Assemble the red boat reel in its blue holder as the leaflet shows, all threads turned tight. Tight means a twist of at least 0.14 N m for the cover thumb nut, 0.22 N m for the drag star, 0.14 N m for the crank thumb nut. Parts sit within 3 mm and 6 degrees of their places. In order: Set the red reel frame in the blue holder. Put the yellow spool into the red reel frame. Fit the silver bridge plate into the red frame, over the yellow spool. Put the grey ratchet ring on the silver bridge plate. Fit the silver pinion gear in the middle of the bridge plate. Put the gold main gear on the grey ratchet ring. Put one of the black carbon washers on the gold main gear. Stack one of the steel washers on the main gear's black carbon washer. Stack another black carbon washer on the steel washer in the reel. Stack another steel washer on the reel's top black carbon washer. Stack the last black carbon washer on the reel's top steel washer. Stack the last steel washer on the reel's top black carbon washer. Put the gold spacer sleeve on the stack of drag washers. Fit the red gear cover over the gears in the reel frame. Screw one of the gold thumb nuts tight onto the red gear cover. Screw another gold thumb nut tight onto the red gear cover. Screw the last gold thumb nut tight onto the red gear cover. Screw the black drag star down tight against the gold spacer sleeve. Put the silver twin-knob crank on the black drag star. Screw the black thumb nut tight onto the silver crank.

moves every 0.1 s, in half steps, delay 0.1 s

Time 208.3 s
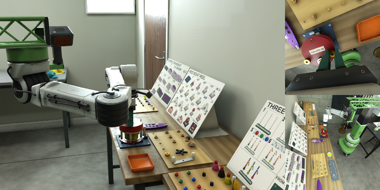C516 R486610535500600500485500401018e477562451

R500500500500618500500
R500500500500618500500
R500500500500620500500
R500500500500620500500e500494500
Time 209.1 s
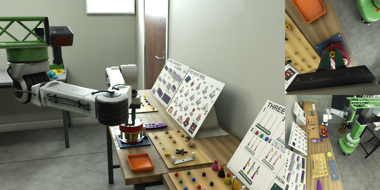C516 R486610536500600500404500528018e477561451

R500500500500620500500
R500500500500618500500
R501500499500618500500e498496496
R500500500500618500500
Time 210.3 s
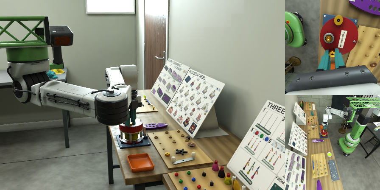C516 R486610535500600500587500550018e476560450

hold
R500500500500498500510
hold
R500500500500494500500e500492497
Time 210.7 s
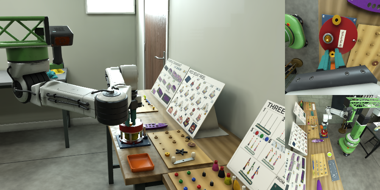C516 R486610535500600500587500550018e476561450

R500500500500484500500
R500500500500448500500
R500498500500408500500
R500498500500388500500
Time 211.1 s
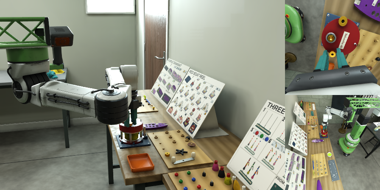C516 R486610535500600500564500577028e477560450

R500500500500384500500e500498500
R500500500500382500500
R500500500499382499500
R499500501500384500500
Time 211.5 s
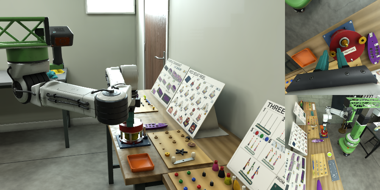C516 R486610535500600500496500600028e477560450

R499500501500384500500e500502500
R500498500500384500500
R500498500499382499500
R500500500500382500500e500500497
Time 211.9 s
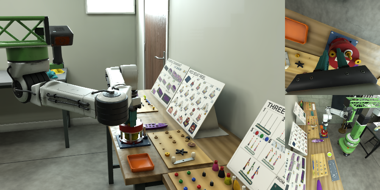C516 R486610536500600500417500556028e477561450

R499500499500384500500
R499498499500384500500
R500498500499382499500
R500500500500382500500e500498500
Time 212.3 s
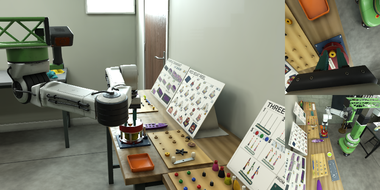C516 R486610535500600500401500486028e477561450

R500500500500384500500
R500500500500384500500
R500500500500384500500
R500498500500384500500e500498497
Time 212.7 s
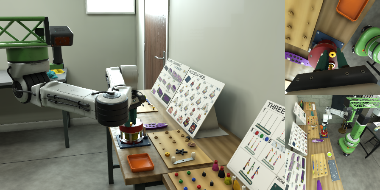C516 R486610535500600500453500412028e477562451

R500498500500382500500
R500500500500382500500
R500500500500384500500e500500500
R499500501501384499500
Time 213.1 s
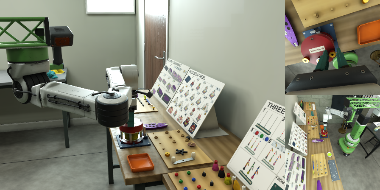C516 R486610535500600500535500406028e477562451

R499498501501382499500
R500500500500382500500e500500500
R500500500500392500500
R500500500500430500500
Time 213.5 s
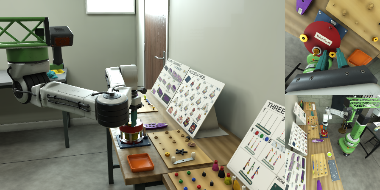C516 R486610536500600500592500461028e477562451

R500498500500472500500
hold
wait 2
R499500499500502500472
hold
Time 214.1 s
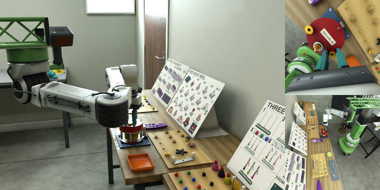C516 R486610536500600500596500473028e477562451

hold
R500500500500502500500
R500500500500506500500
R500498500500516500500
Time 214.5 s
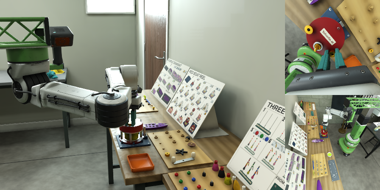C516 R486610535500600500596500471018e477562450

R500498500500552500500
R500500500500592500500e500496500
R500500500500612500500
R500500500500616500500
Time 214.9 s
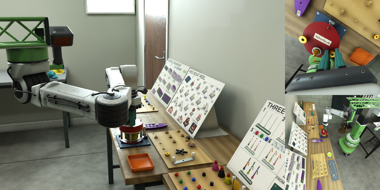C516 R486610535500600500566500425018e477562450

R500500500500618500500e500496497
R500500500500618500500
R500500500500616500500
R500500500500616500500
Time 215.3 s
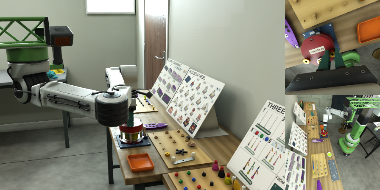C516 R486610535500600500499500400018e477562450

R500500500500618500500e500496497
R500498500500618500500
R500500500500616500500
R500500500500616500500
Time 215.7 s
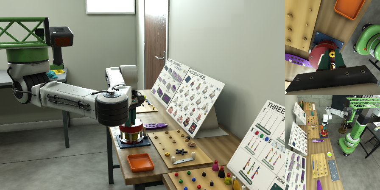C516 R486610536500600500418500442018e477562451

R500500500500618500500e500496500
R500500500500618500500
R500500500500618500500
R500498500500616500500
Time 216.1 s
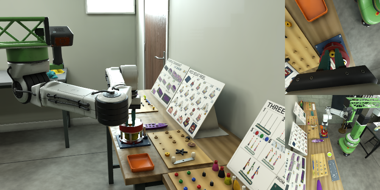C516 R486610536500600500403500522018e477561451

R500500500500616500500e500496500
R500500500500618500500
R500500500500618500500
R500500500500616500500e500498500
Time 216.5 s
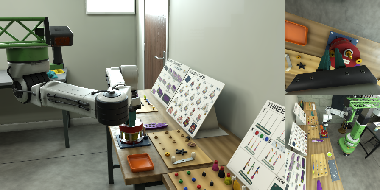C516 R486610536500600500452500587018e477561450

R500500500500616500500
R500500500500618500500
R500500500500618500500e500494500
R500500500500618500500
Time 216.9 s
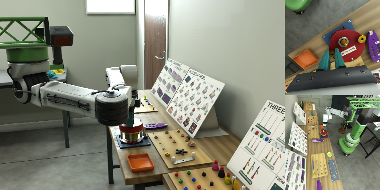C516 R486610535500600500533500595018e477561450

R500500500500616500500
R500500500500608500500
R500500500500570500500
R500498500500530500500
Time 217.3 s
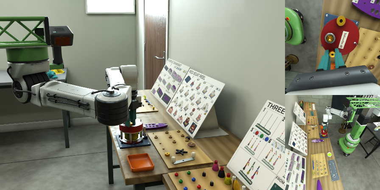C516 R486610535500600500586500551018e477561450

hold
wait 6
R500496500500498500510
R500496500500496500500
R500496500500492500500
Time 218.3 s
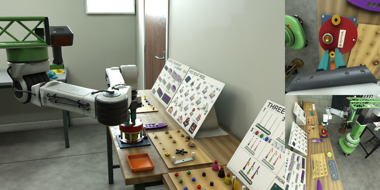C516 R486610535500600500588500548018e477561450

R500498500500484500500e500492497
R500500500500448500500
R500500500500408500500
R499500501500386500500
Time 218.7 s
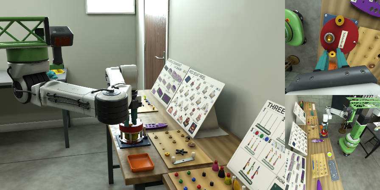C516 R486610535500600500572500570028e477560450

R499500501500382500500e500500497
R499500499500382500500
R500498497500382500500
R500500500500382500500
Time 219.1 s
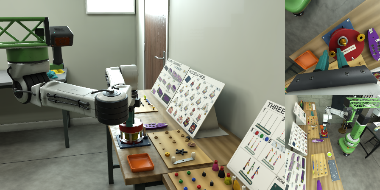C516 R486610535500600500496500600028e476561450

R500500500499382499500e502498504
R500500500499382499500
R500498500500382500500
R500500500500382500500e500498500
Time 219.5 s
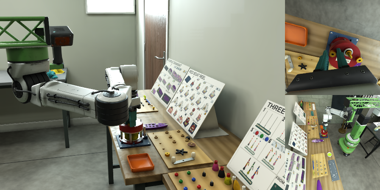C516 R486610535500600500422500563028e477561450

R500498500500382500500
R500498500500382500500
R500498500500382500500
R500500500500382500500e500500500
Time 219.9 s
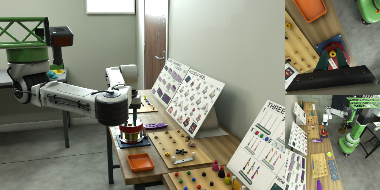C516 R486610535500600500401500484028e477562450

R499500501500382500500
R500500500499382499500
R499500499500380500500
R500498500500380500500e500500500
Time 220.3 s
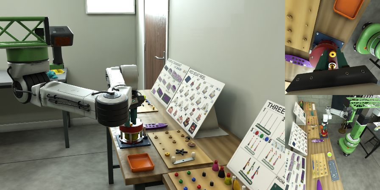C516 R486610535500600500447500415028e477562451

R500500500500382500500
R500500500501382499500e499498499
R499500501500390500500
R500498500500430500500
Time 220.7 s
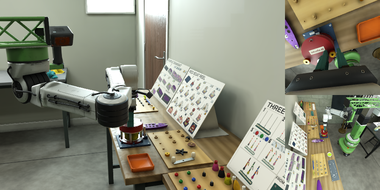C516 R486610535500600500529500404028e477562451

R500500500500472500500
hold
hold
hold
